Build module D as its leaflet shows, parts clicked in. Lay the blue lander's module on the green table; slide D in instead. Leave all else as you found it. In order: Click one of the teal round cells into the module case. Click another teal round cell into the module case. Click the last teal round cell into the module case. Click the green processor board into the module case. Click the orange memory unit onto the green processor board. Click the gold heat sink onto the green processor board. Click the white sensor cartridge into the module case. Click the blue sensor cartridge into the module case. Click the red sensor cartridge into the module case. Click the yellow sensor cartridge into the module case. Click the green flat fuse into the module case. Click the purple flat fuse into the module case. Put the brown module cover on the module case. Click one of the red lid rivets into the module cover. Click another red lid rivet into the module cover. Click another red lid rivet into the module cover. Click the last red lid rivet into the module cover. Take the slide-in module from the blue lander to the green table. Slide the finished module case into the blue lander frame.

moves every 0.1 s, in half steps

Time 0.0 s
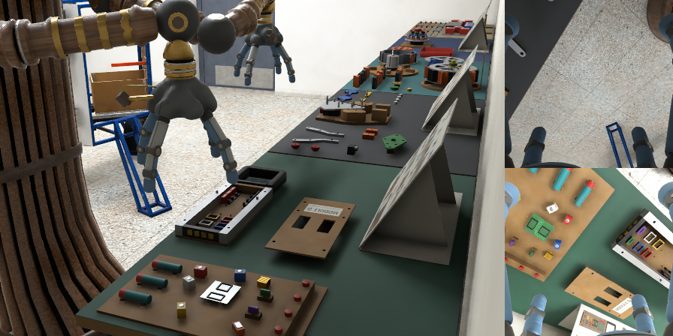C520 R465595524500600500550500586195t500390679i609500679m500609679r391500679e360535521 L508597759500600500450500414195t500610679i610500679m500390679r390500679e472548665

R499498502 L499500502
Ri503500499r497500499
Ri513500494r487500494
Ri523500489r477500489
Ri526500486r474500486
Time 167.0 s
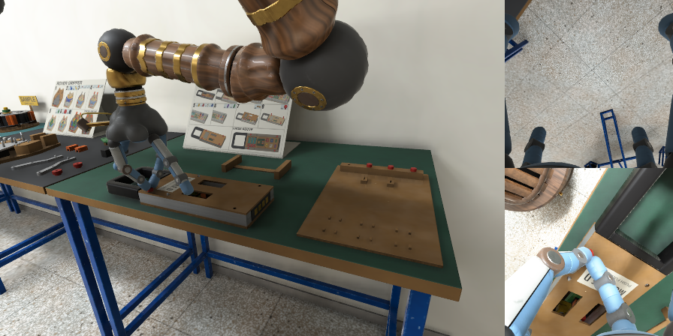C521 R440565403501600500562499578000t500492679i642500662m500508679r355500658e527506347 L229525450500600500591500459195t500610679i610500679m500390679r390500679e333454454

Rt500510495i493500506m500486492r508500506
Ri493500505r508500506
Ri496500503r508500506
Ri497500502r508500505
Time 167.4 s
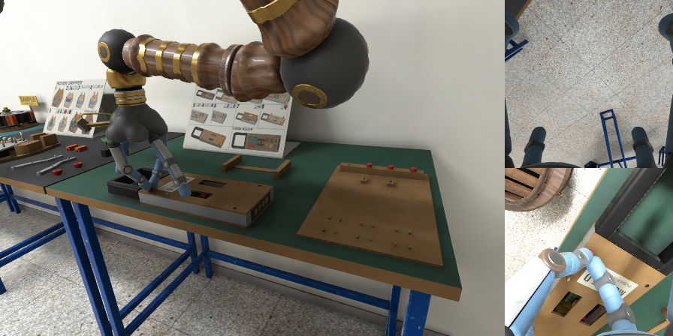C521 R440565403500600500562499578000t500493679i632500669m500508679r365500666e527505347 L229525450500600500591500459195t500610679i610500679m500390679r390500679e333454454

R500506496i495500503r508500505
R500488496i497500502r508500505
R521478500500498500500t500506496i501500499m500488493r504500503
R555478508500496500500t500499498i509500494m500498496r493500496
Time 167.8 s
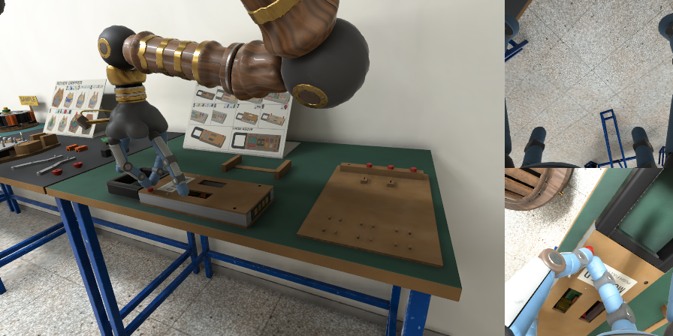C521 R441563403501600500562499579000t500493679i629500671m500508679r374500672e528505347 L229525451500600500591500459195t500610679i610500679m500390679r390500679e333454454

R583488512500494500500t500490500i515500489m500508499r483500488e555468476
R597496516500492500500t500488500i515500488m500512500r481500487e561462470
R603500517499490502500r489500491e556464465
R602500519499490502500i505500496r494500495e552466465
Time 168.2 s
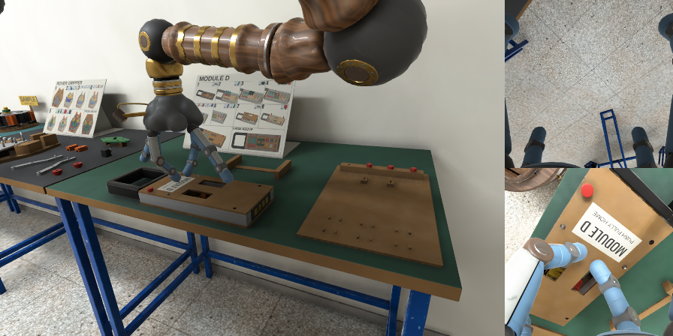C521 R461562407500600500557500583015t500482679i644500660m500517678r356500659e541497339 L229524450500600500591500459195t500610679i610500679m500390679r390500679e333454454

R602500519500492500500i502500498e547466467
R602500519501492498500e543464469
R602500519501492498500e539464472
R602500519500492500500
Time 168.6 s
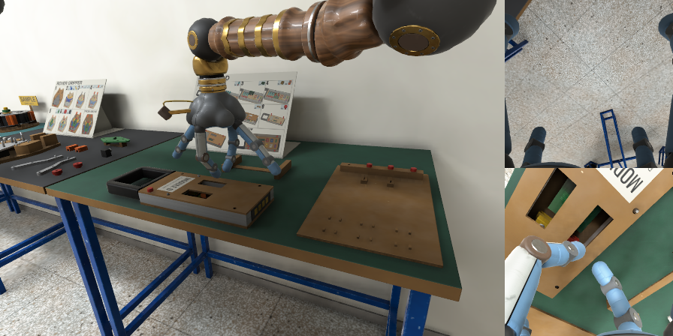C521 R484562412500600500551500586019t500480679i646500658m500519679r354500657e551489331 L229525450500600500591500459195t500610679i610500679m500390679r390500679e333454454

R605500518500490500500
R603502517500490500500
R602500519500492500500e526468483
R602500519501492498500e523466488
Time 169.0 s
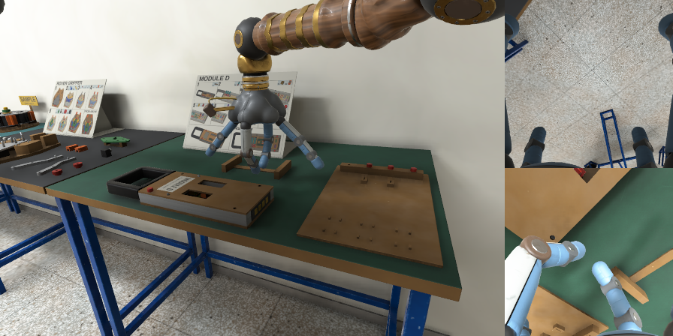C521 R507563416499600500544500590019t500480679i646500658m500519679r354500657e557483325 L229525450500600500591500459195t500610679i610500679m500390679r390500679e333454454

R602500519501492498500e520470489
R602500519501492498500e516476493
R603500517501492498500e514476496
R603500517500492500500e513474501
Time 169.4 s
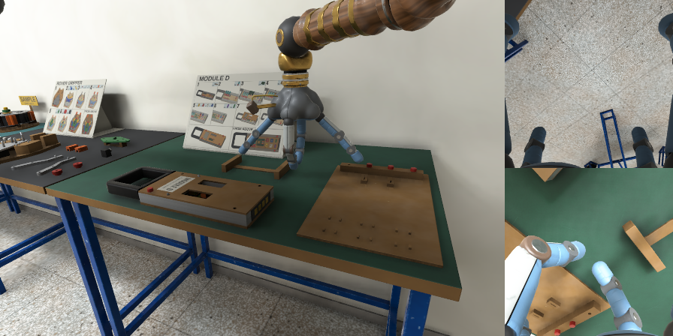C521 R530563421500600500538500593019t500480679i646500658m500519679r354500657e562476323 L229525450500600500591500459195t500610679i610500679m500390679r390500679e333454454

R603500517500492500500e511478501
R600502518503492499500e507482508
R602500519501490498500e506480515
R602502519501490498500e503482520
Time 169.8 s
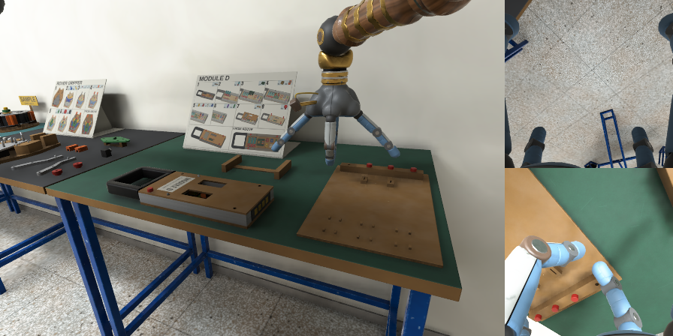C521 R553563426500600500531500595019t500480679i646500658m500519679r354500657e564471324 L229525450500600500591500459195t500610679i610500679m500390679r390500679e333454454

R599504517501492498500e500486525
R594506517501494498500e496488528
R580508513501494498500e493494528
R558510507e492498526
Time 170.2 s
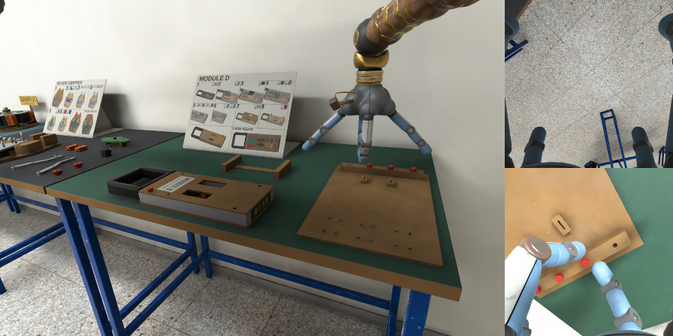C521 R572565430499600500526501597019t500480679i646500658m500519679r354500657e563469329 L229525450500600500591500459195t500610679i610500679m500390679r390500679e333454454

R532508504e494500519
hold
R501498498
R499498497
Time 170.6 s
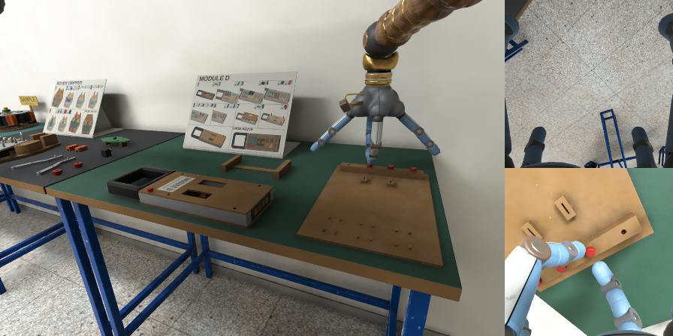C521 R578566431500600500525500597019t500480679i646500658m500519679r354500657e563468330 L229525450500600500591500459195t500610679i610500679m500390679r390500679e333454454

hold
R499504497t500498500m500502500
R498512499
R498516499
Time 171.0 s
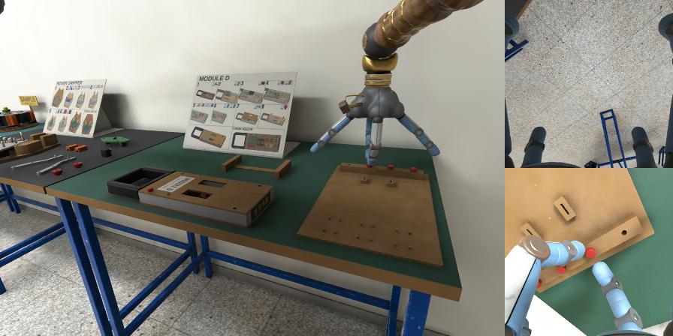C521 R578567431500600500525500597022t500479679i646500658m500520679r354500657e563469331 L229525450500600500591500459195t500610679i610500679m500390679r390500679e333454454

R500514500
R500512500503498499500t500505500m500496500
R499512497
R500508496500500500500t500505500m500495500
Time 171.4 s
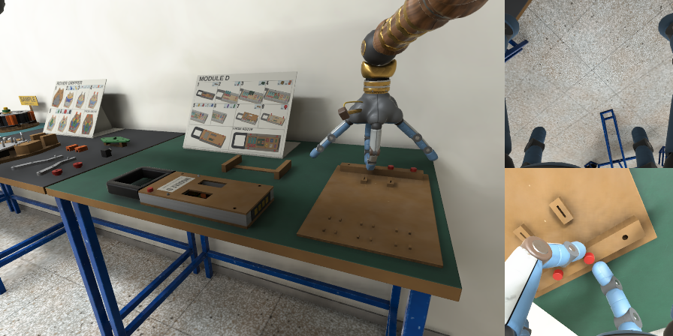C521 R578570431500600501524499597019t500481679i646500658m500520679r354500657e562471331 L229525450500600500591500459195t500610679i610500679m500390679r390500679e333454454

Rt500505500m500495500
R501502498t500502499i499500501m500496498r501500501
Rt500504497i495500504m500493495r504500504
Ri494500505r506500505
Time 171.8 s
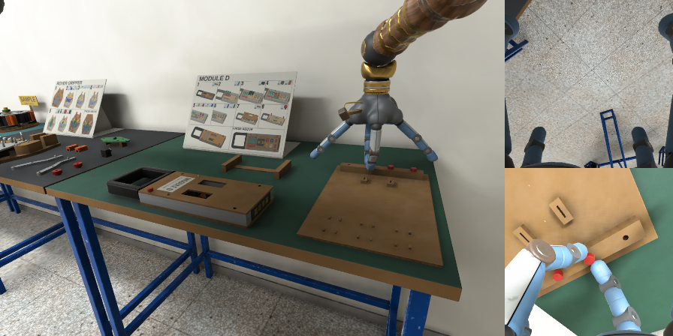C521 R578571431500600500524500597012t500484678i645500659m500516678r355500658e561471331 L229525450500600500591500459195t500610679i610500679m500390679r390500679e333454454

Rt500506498i493500506m500492497r508500506
Rt500506498i492500506m500491496r508500506
Ri492500506m500489496r507500505
R499500497t500506497m500488494r506500505
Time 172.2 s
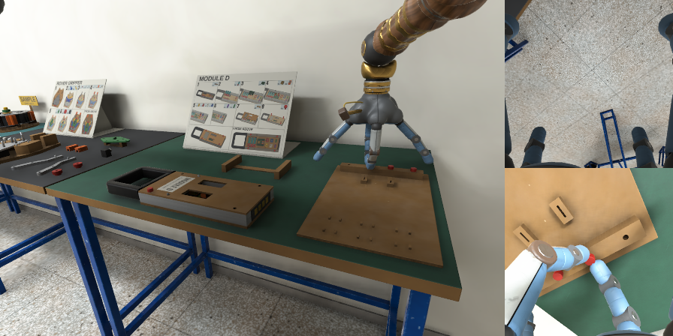C521 R578571431500600500524500597009t500487678i635500666m500516678r364500665e561471331 L229525450500600500591500459195t500610679i610500679m500390679r390500679e333454454

R499498497i493500504m499487493r507500505
R499496497t500507496i494500504m500486492r508500505
R500486496t500508495i493500504m500484491r507500504
R500470496t500509495i492500504m500483490r507500504
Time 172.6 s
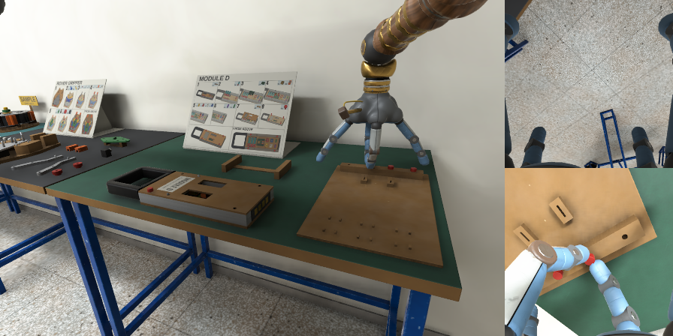C521 R578569431500600500524500597008t500487678i628500671m500515678r373500671e562471331 L229525450500600500591500459195t500610679i610500679m500390679r390500679e333454454

R489460496t500510495i493500504m500483490r508500504
R465458496t500511494i493500504r508500504e508480498
R440468496i494500503r507500503e506486497
R415484496e500502500
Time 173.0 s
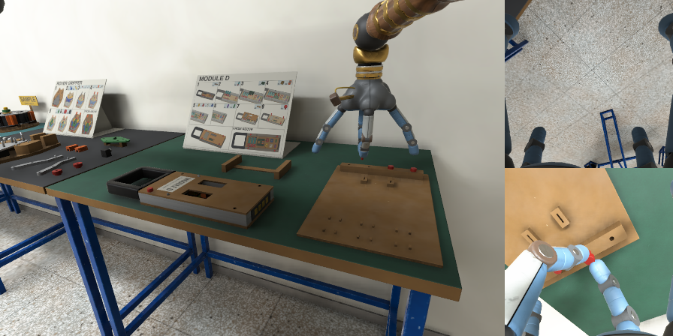C521 R573562431501600501525499597008t500487678i620500675m500514678r380500675e564467328 L229524450500600500591500459195t500610679i610500679m500390679r390500679e333454454

R401496497e494512503
R396498496e491516508
R396498496e488518514
R397500495i499500501r501500501e487516518
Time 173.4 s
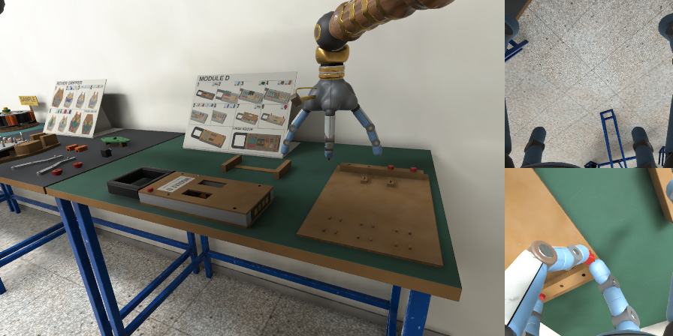C521 R550561430501600501525499597008t500487678i617500677m500514678r383500676e563470328 L229525450500600500591500459195t500610679i610500679m500390679r390500679e333454454

R397500495e485516522
R397500495e483518525
R397500495e481518529
R396500496e479518534
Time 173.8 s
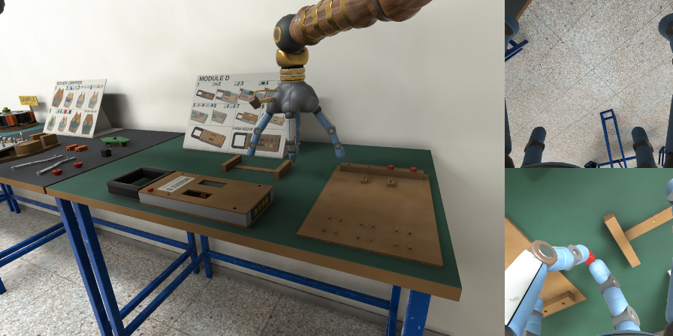C521 R524561430501600500525499597008t500487678i616500677m500514678r384500677e560474332 L229525450500600500591500459195t500610679i610500679m500390679r390500679e333454454

R399500496e475518536
R397500495e474518538
R397500495e470520541
R397500495e468520544
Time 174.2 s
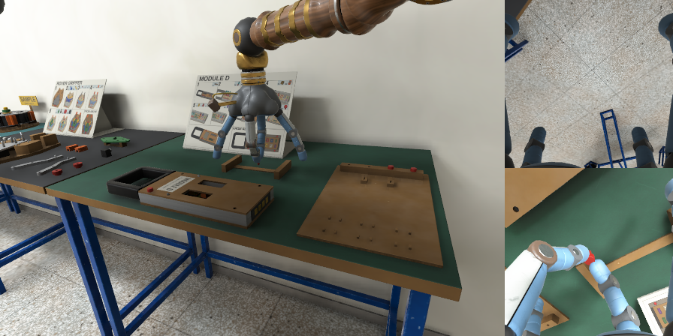C521 R501561429501600500525499597008t500487678i616500677m500514678r384500677e554478340 L229525450500600500591500459195t500610679i610500679m500390679r390500679e333454454

R397498495e464520547
R397500495e461520549
R397500495
R397500495
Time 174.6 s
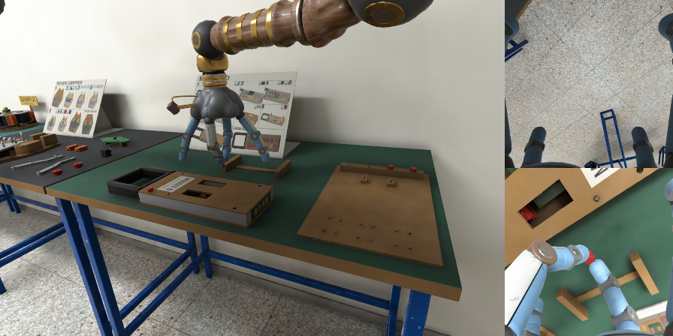C521 R478561429501600500525500597008t500487678i616500677m500514678r384500677e546482350 L229525450500600500591500459195t500610679i610500679m500390679r390500679e333454454

R399502496
R406504495e449516549
R422506495e457510543
R445506496
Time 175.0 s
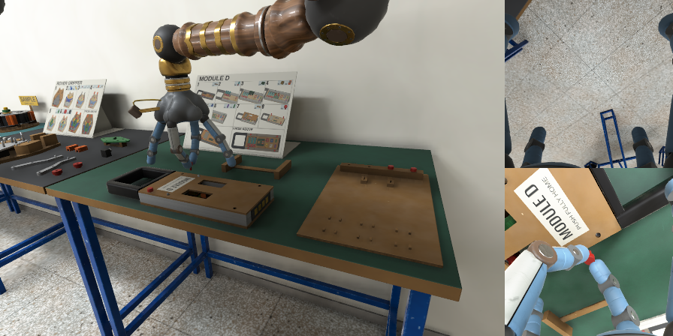C521 R457562428501600500525500597008t500487678i616500677m500514678r384500677e536486360 L229525450500600500591500459195t500610679i610500679m500390679r390500679e333454454

R470502497
R488500498
hold
hold
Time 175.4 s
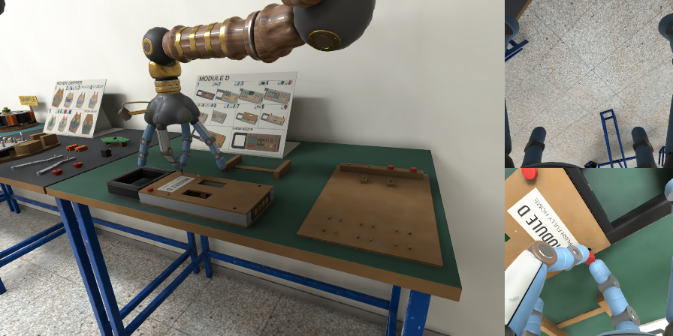C521 R452563428501600500525500597008t500487678i616500677m500514678r384500677e533487362 L229525450500600500591500459195t500610679i610500679m500390679r390500679e333454454

hold
hold
R502500497499500502500
R504504498500500504500
R504506498500500504500
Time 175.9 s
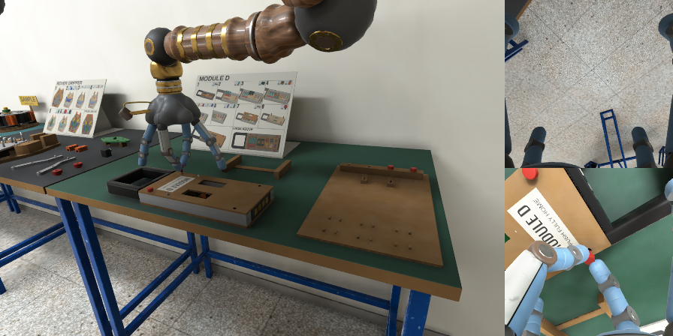C521 R452563428499600500524500597008t500487678i616500677m500514678r384500677e534488361 L229525450500600500591500459195t500610679i610500679m500390679r390500679e333454454

R502508497
R501508498
R501510498
R501510498
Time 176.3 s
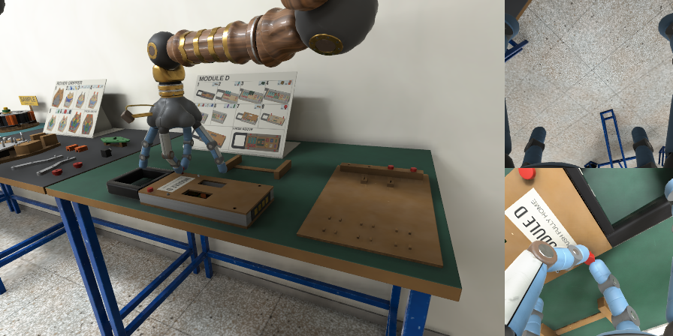C521 R452566428498600499524501597008t500487678i616500677m500514678r384500677e533489360 L229525450500600500591500459195t500610679i610500679m500390679r390500679e333454454

R502508497
hold
hold
hold
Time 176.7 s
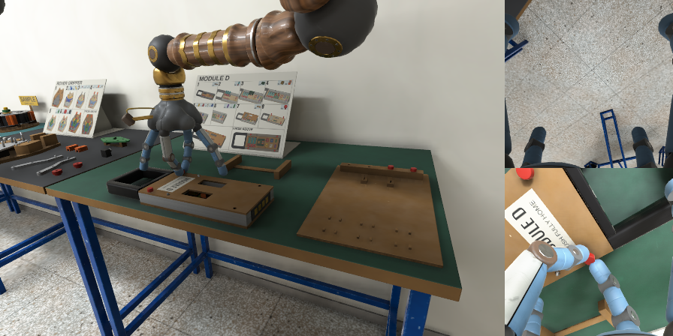C521 R453567428498600500524501597008t500487678i616500677m500514678r384500677e533489360 L229525450500600500591500459195t500610679i610500679m500390679r390500679e333454454

Rt500506497m500492496
Rt500501500m500499500
Rt500499500m500501500
Rt500498500m500501500
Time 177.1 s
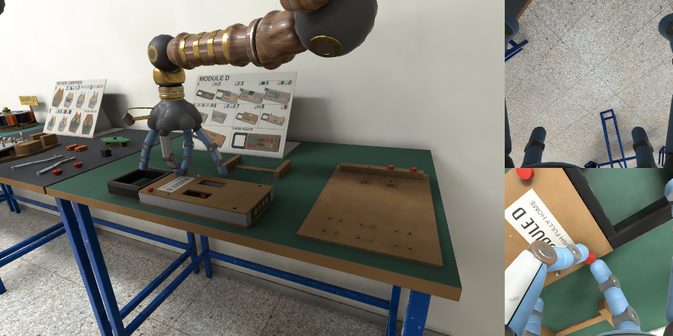C521 R453567428498600500524501597011t500485679i616500677m501516679r384500677e533489360 L229525450500600500591500459195t500610679i610500679m500390679r390500679e333454454

Rt500498499m500502499
Rt500497499m500502499
Rt500497500m500503500
Rt500497500i509500496r491500496
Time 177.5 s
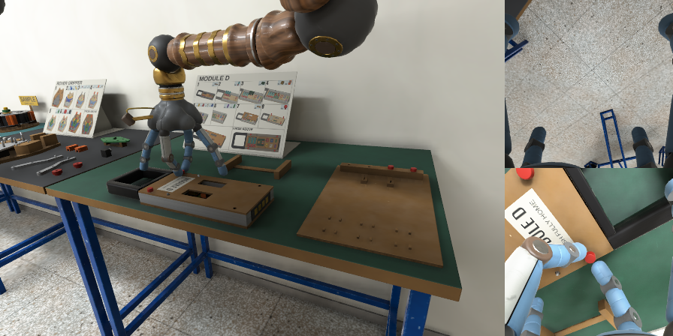C521 R453567428498600500524501597017t500482678i616500677m501518678r384500677e533489360 L229525450500600500591500459195t500610679i610500679m500390679r390500679e333454454

Rt500498501i517500491m499502501r483500491
Rt500498501i517500490r480500487
Ri512500492m500502500r481500487
Ri510500493m500501500r487500490
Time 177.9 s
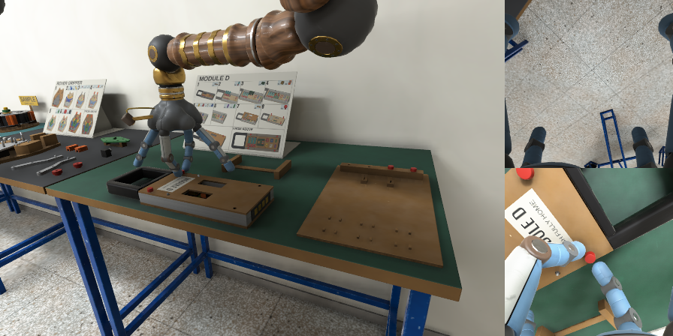C521 R453567428498600499524501597020t500480679i634500667m500520679r361500663e533489360 L229525450500600500591500459195t500610679i610500679m500390679r390500679e333454454

Rt500499500i510500492m500501500
hold
Rt500499500
Ri502500498
hold
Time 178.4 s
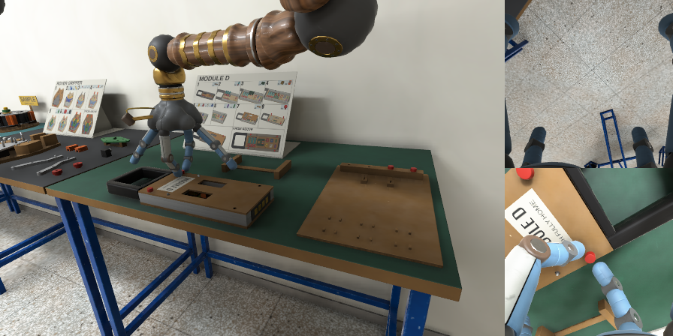C521 R453567428498600499524501597021t500479679i643500660m500520679r357500660e533489360 L229525450500600500591500459195t500610679i610500679m500390679r390500679e333454454

R501496498
R499488497501500498500
R499484497t500505500i503500498m500496500r497500498
R499486497501500498500
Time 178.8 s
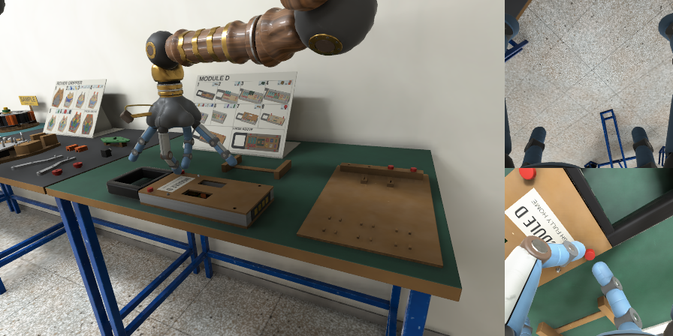C521 R452564428499600500524500597018t500482679i645500658m500519679r355500658e533489361 L229525450500600500591500459195t500610679i610500679m500390679r390500679e333454454

R499490497499500497500t500505500m500495500
Rt500505500m500495500
Rt500505500m500495500
Rt500505500m500495500
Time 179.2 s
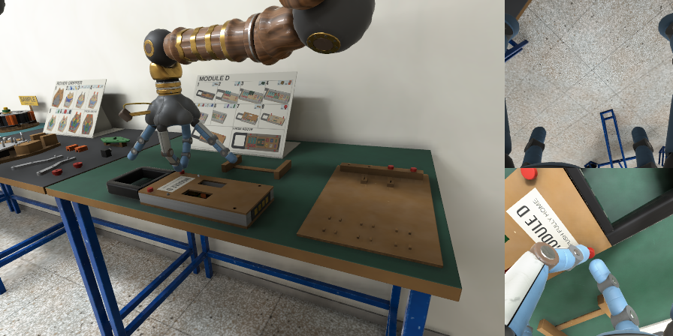C521 R452564428500600499524501597006t500488679i646500657m500513679r354500657e533488362 L229525450500600500591500459195t500610679i610500679m500390679r390500679e333454454

R499504497t500505500m500495500
R499510497t500505500m500495500
R501514498t500504500m500494500e496500502
R502516497t500503498i499500501m500494497r501500501e497500501
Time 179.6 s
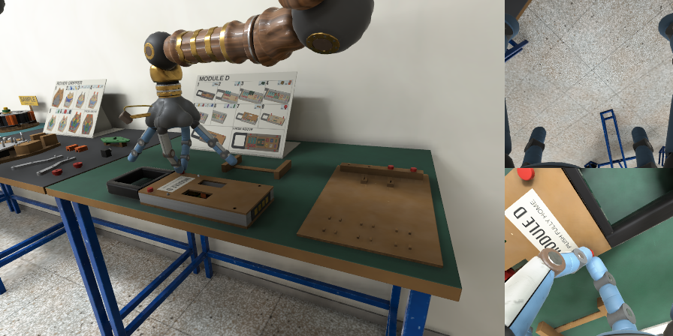C521 R452565428500600500524500597000t500492680i646500657m500509679r354500657e532488362 L229525450500600500591500459195t500610679i610500679m500390679r390500679e333454454

R502518497t500508496i496500504m500490494r504500503
R500516496500500500500t500511494i492500507m500486492r508500507
Ri492500507r508500506
Ri492500507r508500506
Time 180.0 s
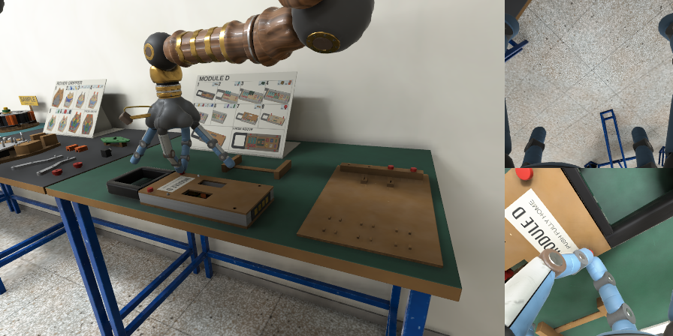C521 R452565428500600500524500597000t500494679i639500664m500508679r362500664e532488362 L229525450500600500591500459195t500610679i610500679m500390679r390500679e333454454

Ri491500507r508500506
R503506495r508500505
R503490495i494500504r508500505
R519480495t500507496i498500501m500489493r504500502
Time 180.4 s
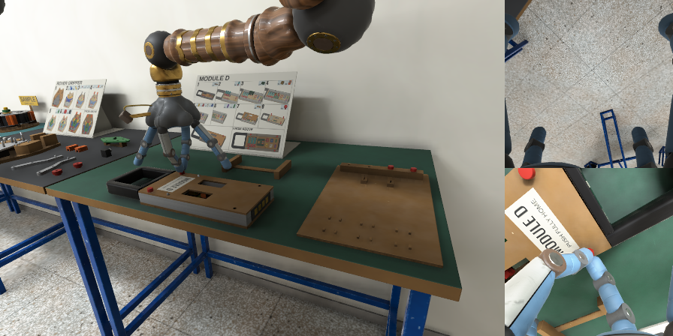C521 R453564428500600500524500597000t500493679i630500670m500508679r372500671e533488362 L229525451500600500591500459195t500610679i610500679m500390679r390500679e333454454

R553478496500502500500t500499498i506500495m500498496r493500496
R581486495502504501500t500488501i514500489m500508499r485500490e546482464
R595494494502504501500t500485502i515500488m500512500r485500489e551482455
R601498495499504502500t500490501r493500494e546484450
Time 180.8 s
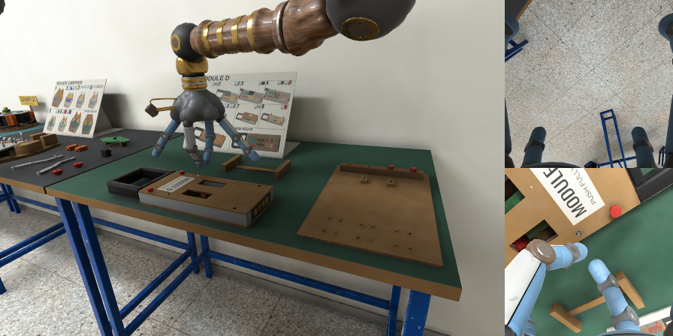C521 R471562428499600501527499596015t500481680i643500660m500515678r358500661e542485353 L229525450500600500591500459195t500610679i610500679m500390679r390500679e333454454

R601502495499506502500r495500496e542486450
R603502496r496500496e538484453
R603500496500504500500e535484455
R601500495500506500500e532484456
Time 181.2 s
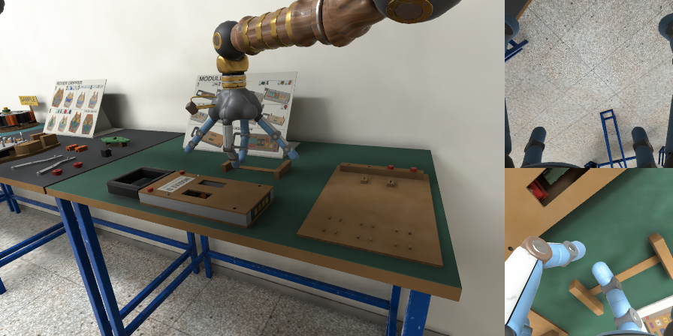C521 R494562427498600501530500595020t500480679i646500658m500520679r355500658e552481341 L229525450500600500591500459195t500610679i610500679m500390679r390500679e333454454

R601500495500506500500e528486458
R604500495500504500500e526484462
R604500495502504501500e522486464
R601502495502506501500e520486468
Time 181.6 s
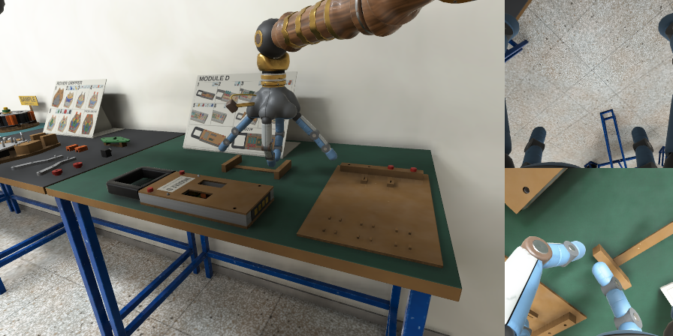C521 R514563427498600501533500594020t500480679i646500658m500520679r354500657e558478331 L229525450500600500591500459195t500610679i610500679m500390679r390500679e333454454

R601502495e517484475
R601500495500504500500e515486478
R601500495500506500500e512488479
R600500494502506501500e511488485
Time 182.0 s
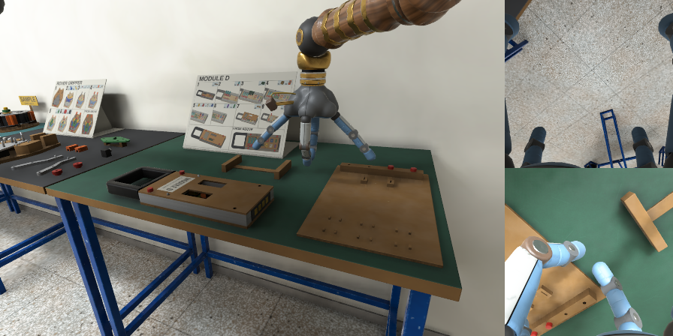C521 R539563426497600501537500593020t500480679i646500658m500520679r354500657e562475325 L229525450500600500591500459195t500610679i610500679m500390679r390500679e333454454

R601500495e509488489
R601502495500504500500e507488495
R604500495500506500500e507486499
R603500496503506499500e505488503
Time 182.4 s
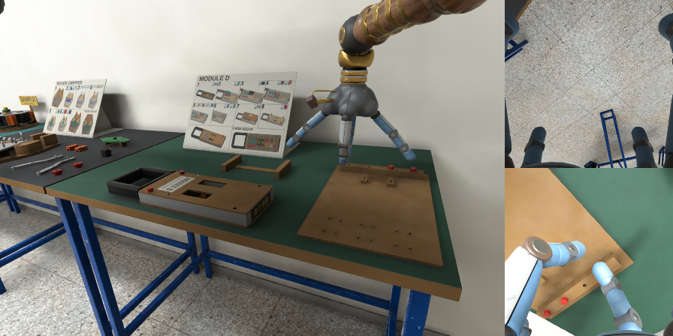C521 R560563426496600501540501592020t500480679i646500658m500520679r354500657e564472322 L229525450500600500591500459195t500610679i610500679m500390679r390500679e333454454

R601502495503506499500e502490508
R597506495500504500500e498490515
R593508495500504500500e496494523
R578508496e495496525
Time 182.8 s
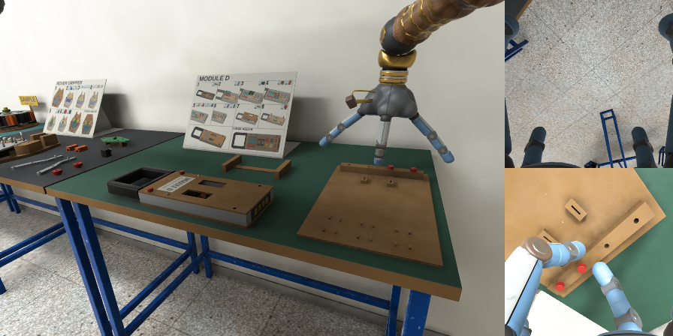C521 R584565425494600502544501590020t500480679i646500658m500520679r354500657e564470324 L229525450500600500591500459195t500610679i610500679m500390679r390500679e333454454

R557508498e494498519
R531504499e496498516
R511502497
hold
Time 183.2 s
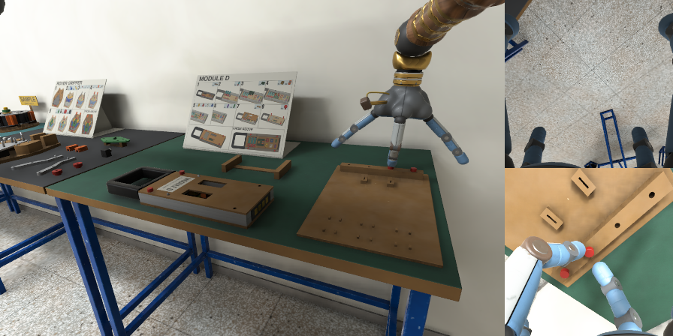C521 R590566425495600502544500590020t500480679i646500658m500520679r354500657e564469327 L229525450500600500591500459195t500610679i610500679m500390679r390500679e333454454

R499498497501502498500
hold
hold
R498508499t500498499m500502500
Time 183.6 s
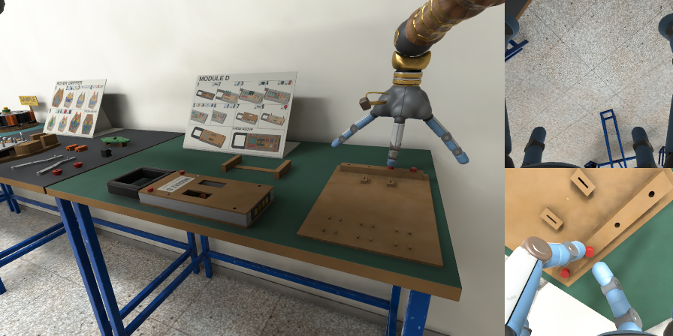C521 R590566425495600502544500590020t500480679i646500658m500520679r354500657e564469326 L229525450500600500591500459195t500610679i610500679m500390679r390500679e333454454

R498516499
R498516499t500498500
R498512499t500503500m500498500
R499512497t500504500m500496500
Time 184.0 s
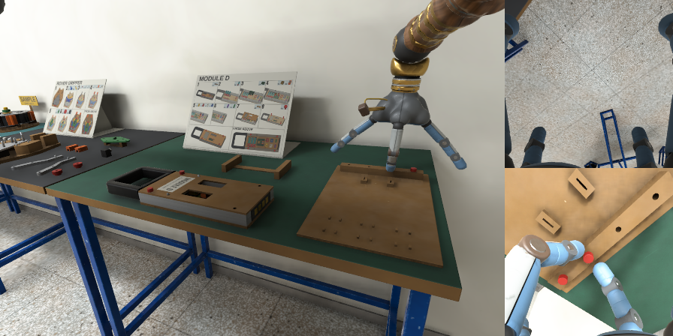C521 R590570426495600502544500590021t500480679i646500658m500521679r354500657e563471327 L229525450500600500591500459195t500610679i610500679m500390679r390500679e333454454

R499510497t500505500
R499506497t500504500m500495500
Rt500499500m500499500
Rt500504497i498500502m500493496r503500502
Ri494500505r506500505
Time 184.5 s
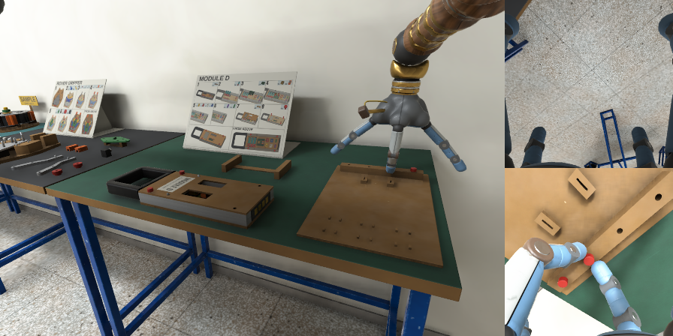C521 R590571426495600502544500590016t500482678i645500658m500518679r355500658e562472327 L229525450500600500591500459195t500610679i610500679m500390679r390500679e333454454

Rt500506498i492500506m500493496r506500505
Ri493500506
Ri494500505m500494498r505500504
R499502497t500504498i494500505m500493497r506500505
